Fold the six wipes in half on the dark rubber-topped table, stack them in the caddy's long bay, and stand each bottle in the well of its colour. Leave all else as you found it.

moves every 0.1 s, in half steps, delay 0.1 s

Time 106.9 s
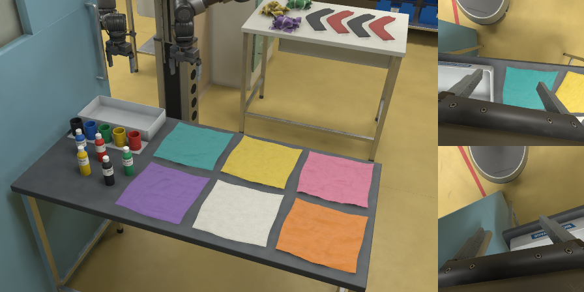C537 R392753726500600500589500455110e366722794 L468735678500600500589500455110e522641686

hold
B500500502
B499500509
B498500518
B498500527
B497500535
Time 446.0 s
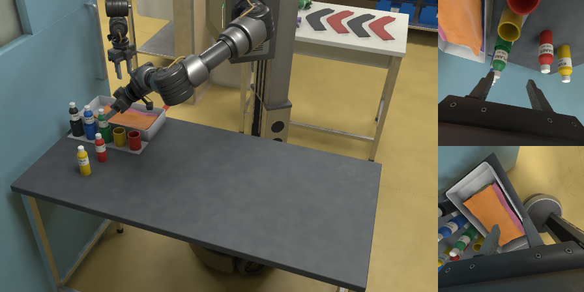C537 R404738685500600500561500579046e402645740 L398744621430571512483500401066e470672555

L482490447498498489500e505464487
L476494446498500487500
L472498447498500487500
L470500447496500487500
L468500447496500489500
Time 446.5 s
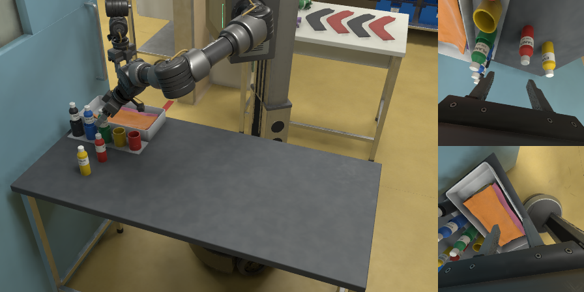C537 R404739685500600500561500579046e402645740 L393742609437577511484501401066e470666553

L469500449498500489500
L471502449498500489500
L471506449498500487500
L473510450498500487500
L473516452498500489500
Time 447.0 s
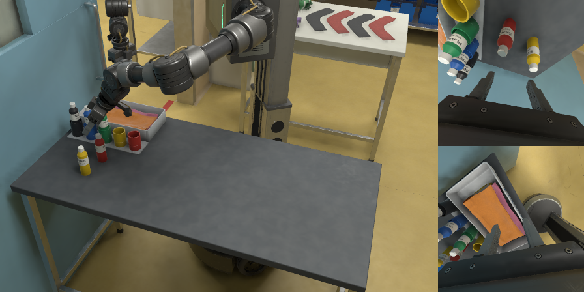C537 R404738685500600500561500579046e402645740 L385744595446584510483501401066e469663554

L475522452498498489500
L476532456e484508517
L479538461499500496500e487512516
L485546473
L491552484
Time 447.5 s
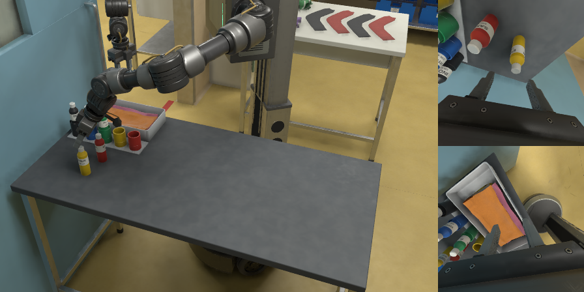C537 R404739685500600500561500579046e402645740 L379751585451587509484501401066e466664557

L495554495
L498552500498500502497
L502544500
L502538500
L500528500
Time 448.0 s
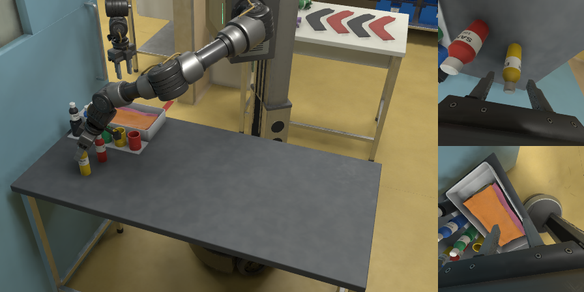C537 R404739685500600500561500579046e402645740 L378764584451587508484500401063e465674560

L500520500502500500497
L500510500
L500502500500500500497
hold
L500498500500500500497
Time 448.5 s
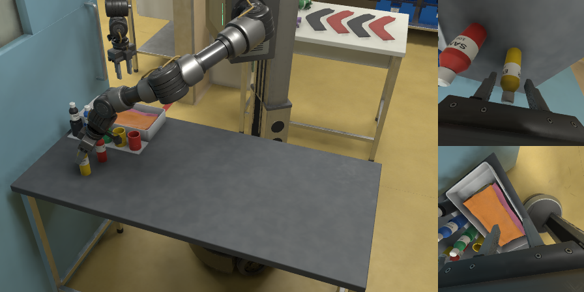C537 R404739685500600500561500579046e402645740 L378766584451587508484500401057e464676561

hold
L500500500500500500497
hold
L502500500500500500497
hold
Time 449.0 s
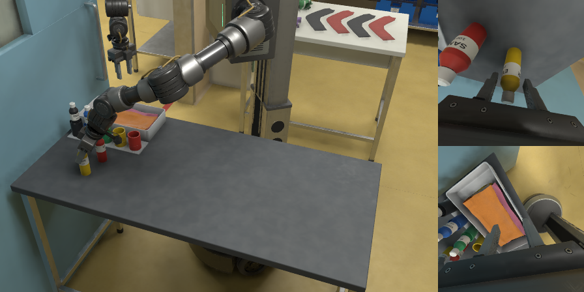C537 R404739685500600500561500579046e402645740 L378767584451587509483500401048e465676561

L500500500500500500497
hold
L500500500500500500497
hold
L500500500500500500497
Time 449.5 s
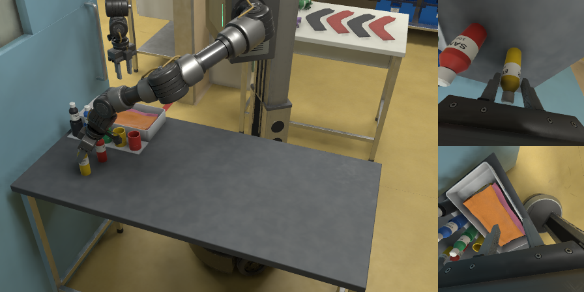C537 R404739685500600500561500579046e402645740 L378767584451587509483500401042e465676561

hold
L500500500500500500497
hold
L502498500500500500497
hold
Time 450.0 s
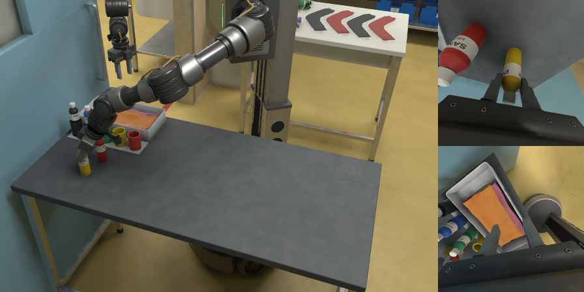C537 R404739685500600500561500579046e402645740 L378767584451587509483500401035e464676561

L500498500500500500497
L500498500500500500497
L500498502500500500497
hold
L500500500500500500497
L500500500
hold
L500498500
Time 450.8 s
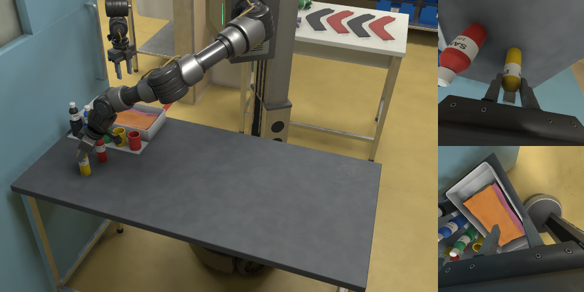C537 R404739685500600500561500579046e402645740 L378767584451587509484500401034e464676561

L502492500
L502482500
L504472501e504476489
L506464501e507470485
L514456501e510466480
L520450500
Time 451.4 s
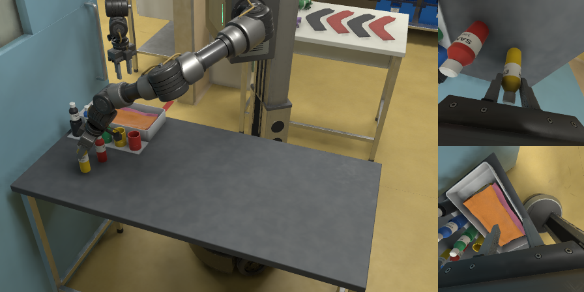C537 R404739685501600500561500579046e402645740 L379762584451587509483500401034e465672559

L528450502
L536454503
L544462505
L547466507
L552472514
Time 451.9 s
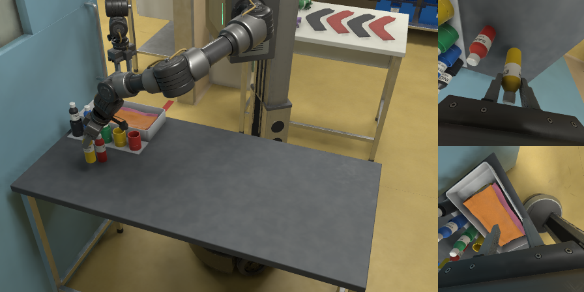C537 R404739685501600500561500579046e402645740 L386751585451587508484500401034e471665552

L553476519500500500500
L552480527e520482482
L549482532
L543486539
L538488544
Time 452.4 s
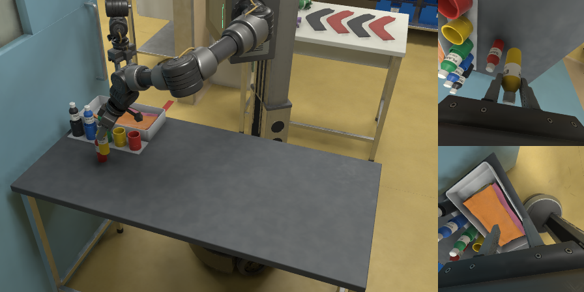C537 R404739685500600500561500579046e402645740 L400745591451587508484500401034e477661546

L531490551
L526492554
L517494556
L511494557
L504496560e461492533
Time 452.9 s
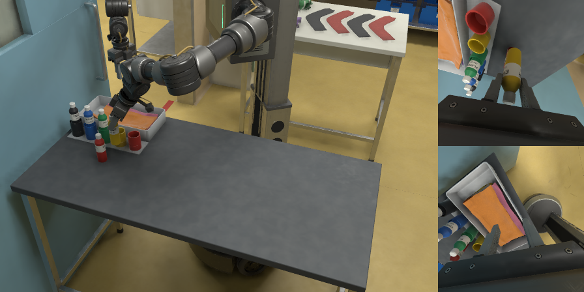C537 R404738685500600500561500579046e402645740 L407743603451587508484500401034e473661550

L500498561
L496502560
L493506558
L489510555
L489512553
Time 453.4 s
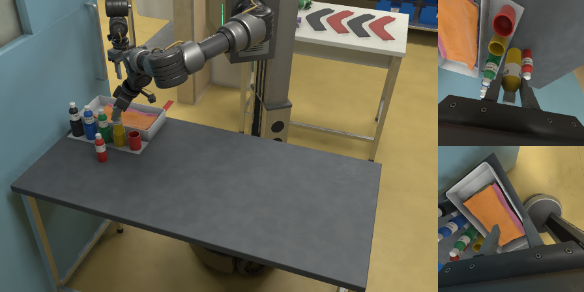C537 R404739685500600500561500579046e402645740 L406743618451587508484500401034e463661560

L489512547
L490510539
L492508529
L496506522
Le492496509
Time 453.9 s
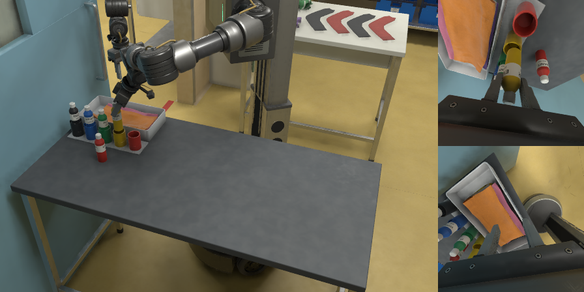C537 R404739685500600500561500579046e402645740 L403746628451587508484500401034e457664567

L499500504
hold
hold
L502500500
L502504498
L502508498
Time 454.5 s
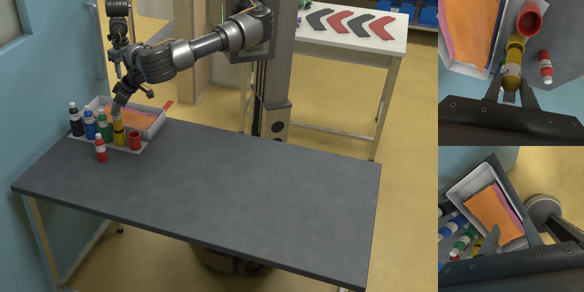C537 R404738685500600500561500579046e402645740 L403747629451587508484500401034e456663568

L501512496
L500512498
L500512500
L500510500
L500510500
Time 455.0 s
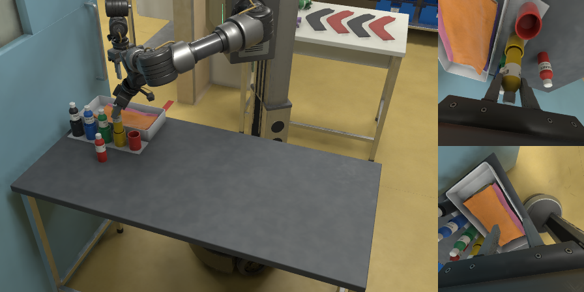C537 R404739685500600500561500579046e402645740 L403749628451587508484500401034e457665568

L500512500
L502512500
L502512500
L500510500
L500512500
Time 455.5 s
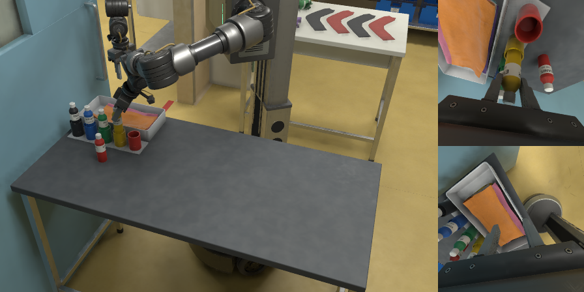C537 R404739685500600500561500579046e402645740 L403752628451587508484500401034e457668568

L500512500
L502512500
L500512500
L500512500
L500510500
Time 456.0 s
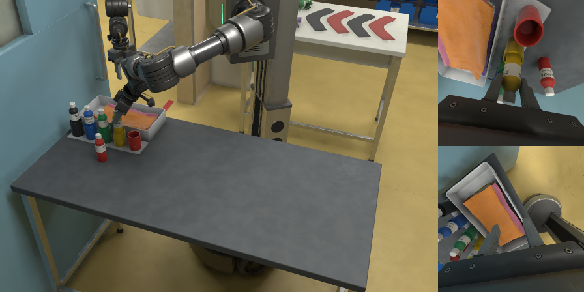C537 R404739685500600500561500579046e402645740 L403756628451587508484500401034e458671568

L502510500
L502512502
L502512500
L500512500
L500512498
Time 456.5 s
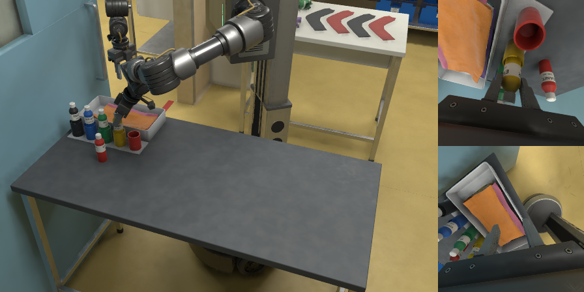C537 R404739685500600500561500579046e402645740 L403759628451587508484500401034e458673568

L500498500
L500498498
hold
L500500500500500500497
hold
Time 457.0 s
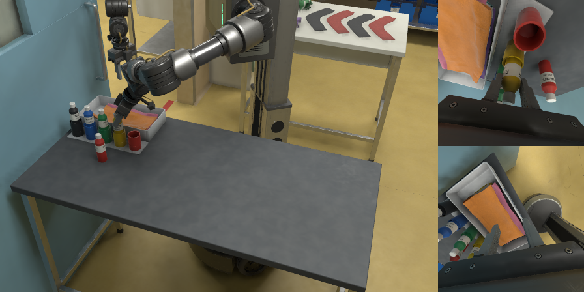C537 R404739685501600500561500579046e402645740 L403759628451587508484500401034e458673568

hold
L500500500500500500532
hold
hold
hold
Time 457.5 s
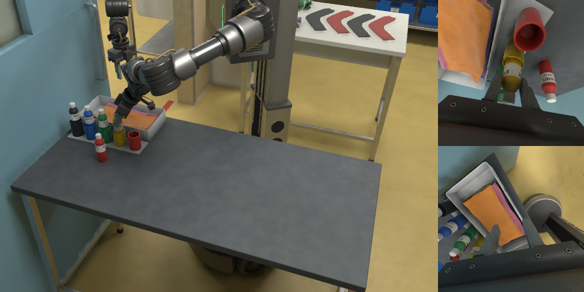C537 R404739685500600500561500579046e402645740 L403759628451587508484500401046e458673568

hold
hold
hold
hold
L504494499
L510486500
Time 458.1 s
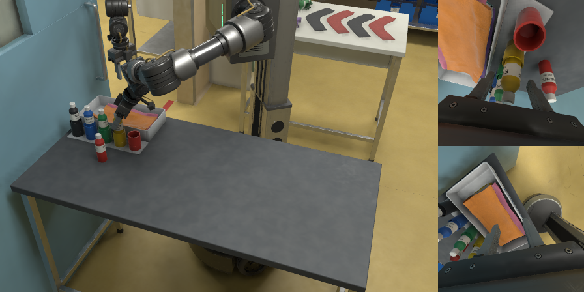C537 R404739685500600500561500579046e402645740 L403759628451587508484500401066e458673568

L516476499
L520470500
L524464494
L524458491
L522454482
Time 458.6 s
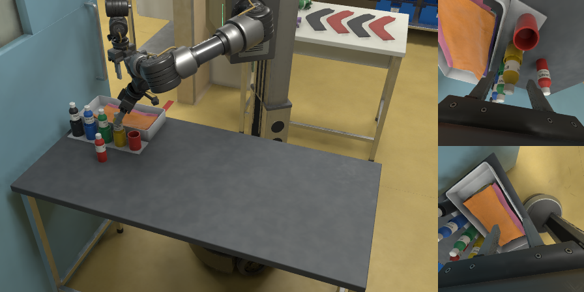C537 R404739685500600500561500579046e402645740 L408752628451587508484500401066e459670566

L519452475e513460474
L509456467e518462473
L500464461e520464469
L486474458
L474484458
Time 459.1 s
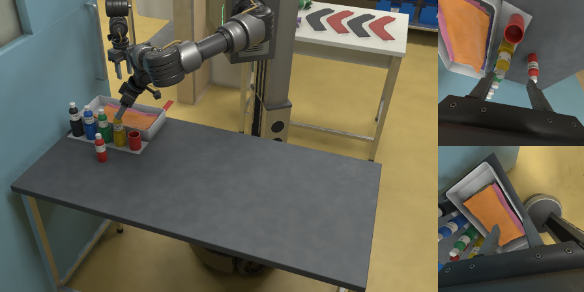C537 R404738685500600500561500579046e402645740 L410742620451587508484500401066e463661559

L466496457
L459504459
L455512460
L452518464
L453522468
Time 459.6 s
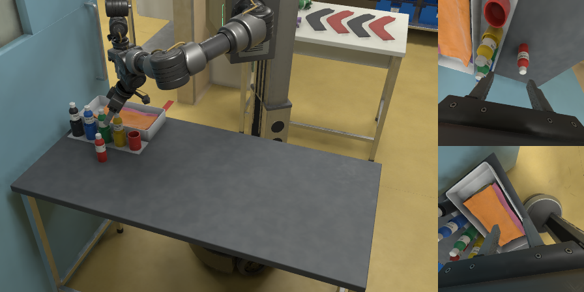C537 R404739685500600500561500579046e402645740 L399743609451587508484500401066e467661555

L456526473500500502500
L463532478
L471540484e491520513
L478544489
L487550495
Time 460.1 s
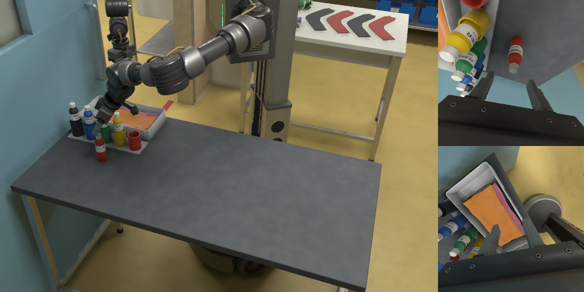C537 R404738685500600500561500579046e402645740 L391751604451586508484500401066e466666557

L494554499
L500554500500500500497
L502550500
L502542500
L500530500500500500497
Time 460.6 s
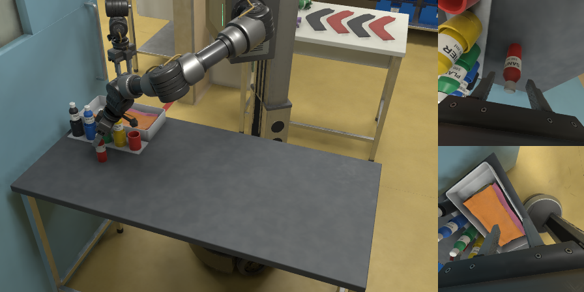C537 R404739685500600500561500579046e402645740 L390764604451587508484500401063e465675560

L500520500
L500510500500500500497
hold
L502500500500500502497
hold
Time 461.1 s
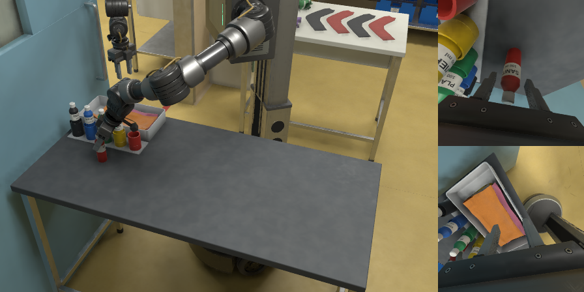C537 R404739685500600500561500579046e402645740 L390767604450586508483500401054e466677561

L500500500500500500497
hold
L500498500500500500497
hold
L500498500500500500497
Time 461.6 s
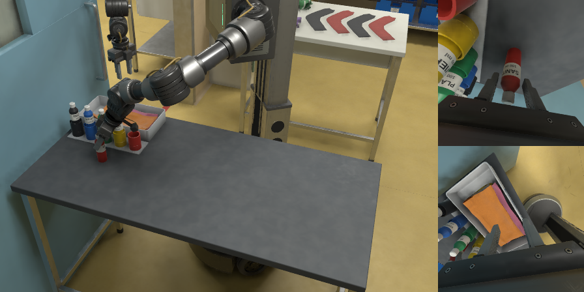C537 R404739685500600500561500579046e402645740 L390767604450586508483500401048e466677560

hold
L500500502500500500497
hold
L502500500500500500497
Le496494501
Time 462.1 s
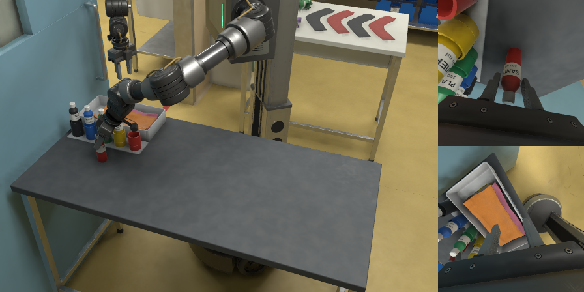C537 R404739685500600500561500579046e402645740 L390767604450586508483500401039e466677560

L500500500500500500497
hold
L500500500500500500497
hold
L500500500500500500497
hold
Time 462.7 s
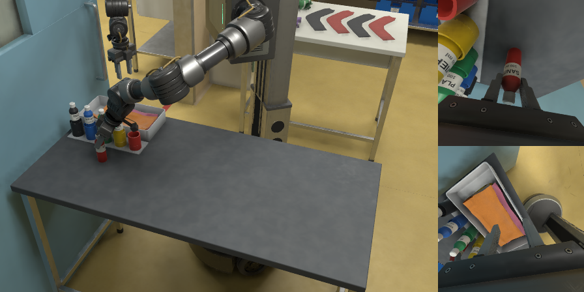C537 R404738685500600500561500579046e402645740 L390767604450586508483500401035e465676561

L500500500500500500497
L500500500500500500497
hold
L500500500500500500497
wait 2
L500492500
L502484498
L502472498
L506464499
L508456502
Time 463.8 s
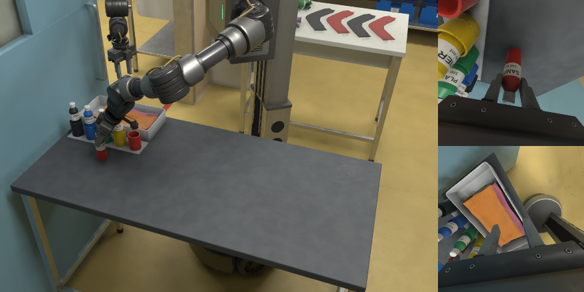C537 R404739685501600500561500579046e402645740 L390763604450586508483500401034e465675560

L514454501
L518454502
L524458501e509468484
L530460502
L536464505
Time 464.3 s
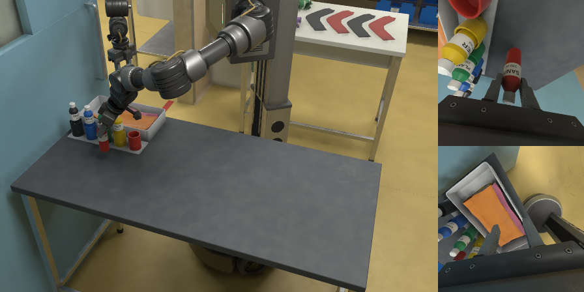C537 R404738685501600500561500579046e402645740 L394752604450586508483500401034e467668556

L541470508
L541472510
L542476514
L543478519
L542482525
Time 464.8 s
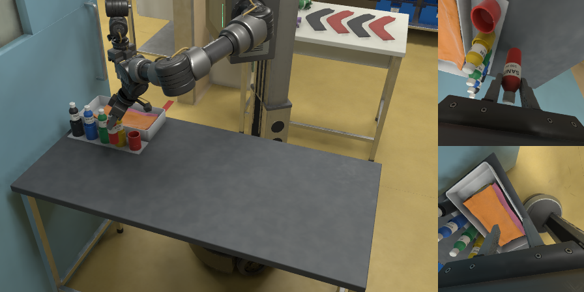C537 R404739685501600500561500579046e402645740 L406745607450586508483500401034e471663551

L539486530
L538492534e488490510
L533498537e483494515
L531504539e480500520
L527508540e477506522
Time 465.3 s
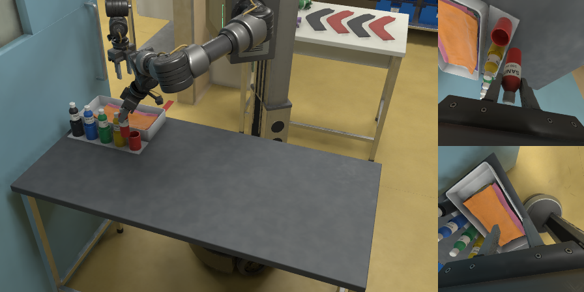C537 R404739685500600500561500579046e402645740 L414743614450586508483500401034e470662553

L523512537
L516514534
L511512527
L508508520
hold
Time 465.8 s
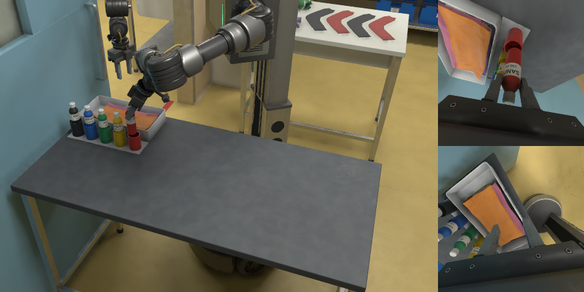C537 R404739685500600500561500579046e402645740 L418746622450586508483500401034e464664558

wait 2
L500500500
hold
L502502500
L502506500
L502510500
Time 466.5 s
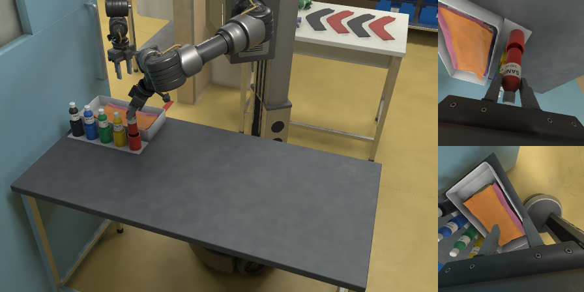C537 R404739685500600500561500579046e402645740 L418747623451586508483500401034e464665559

L502512500
L502512500
L502512498
L500512500
L500510500
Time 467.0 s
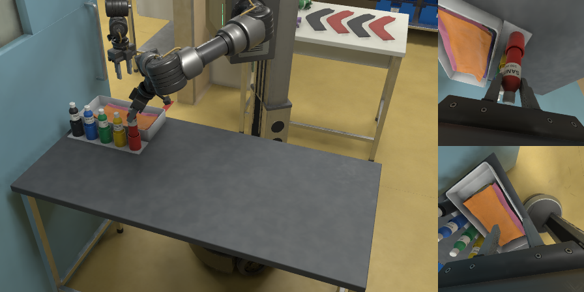C537 R404739685500600500561500579046e402645740 L419750623451586508483500401034e464667559

L500510500
L502512500
L502512500
L500512500
L500510500
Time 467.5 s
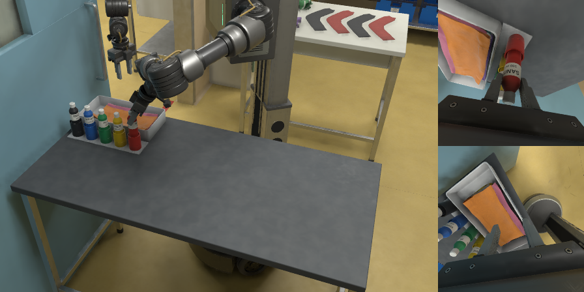C537 R404739685500600500561500579046e402645740 L419753623451587508483500401034e465670559

L500512500
L502512500
L502512500
L500512500
L500512500
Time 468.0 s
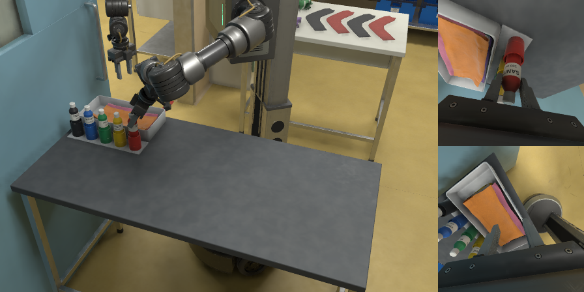C537 R404739685500600500561500579046e402645740 L419756623451587508483500401034e466673559

L500512500
L502510500
L500510500e500502502
L500512500
L502498500
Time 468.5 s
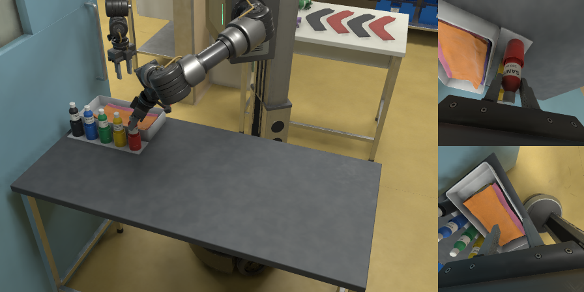C537 R404738685500600500561500579046e402645740 L419759623450586508483500401034e466674559

hold
L498498500
L498500500
hold
hold
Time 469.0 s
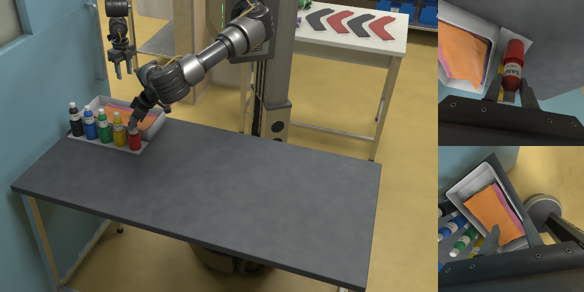C537 R404739685501600500561500579046e402645740 L419759623451587508483500401034e466674559

L500500500500500500532
hold
L500500500
hold
hold
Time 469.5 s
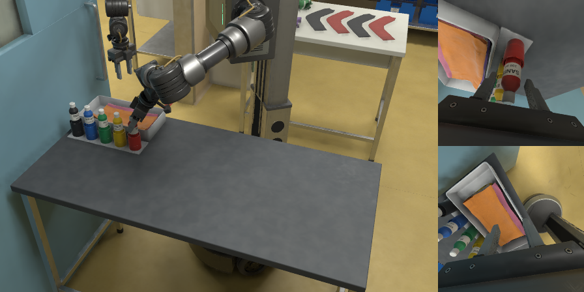C537 R404739685500600500561500579046e402645740 L419759623451587508483500401066e466674559

hold
hold
L504494499
L511486498
L519472498
L525462497
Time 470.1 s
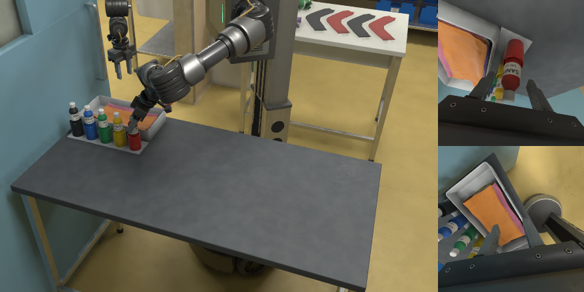C537 R404739685500600500561500579046e402645740 L420758623451587508483500401066e466674559

L528454493
L530452494500500500540
L530452494499502496540
L530454492498504491540
L529454489496506489534
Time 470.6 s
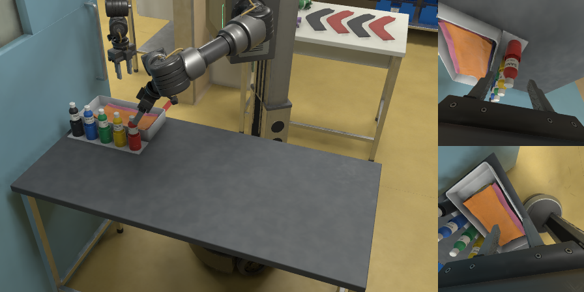C537 R404739685500600500561500579046e402645740 L426747622451587509483500401076e466665556

L529454489496506489500
L526452491498508489500
L524450491498508489500
L520448490498508487500
L520448490496506487500
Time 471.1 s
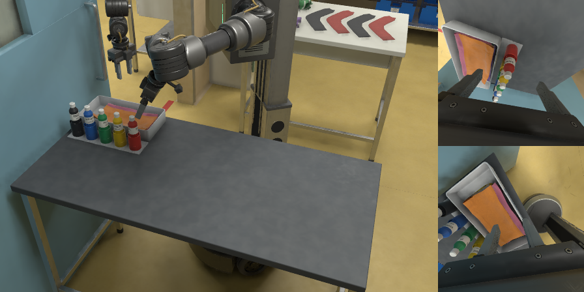C537 R404739685500600500561500579046e402645740 L433735619459591509477500403110e467653555

L518448489496506489500
L516450489496508489500
L512456490498506491500e516450493
L509468494499504494500
L505482497499502496500
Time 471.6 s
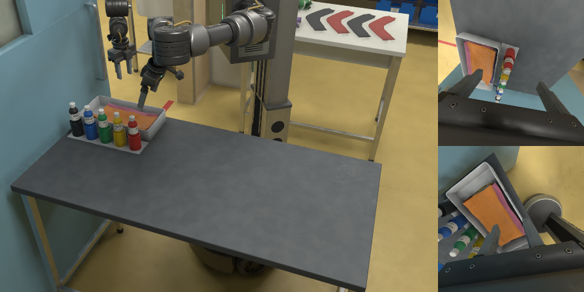C537 R404739685500600500561500579046e402645740 L437723616468594509471500404110e470640553

hold
hold
hold
hold
hold
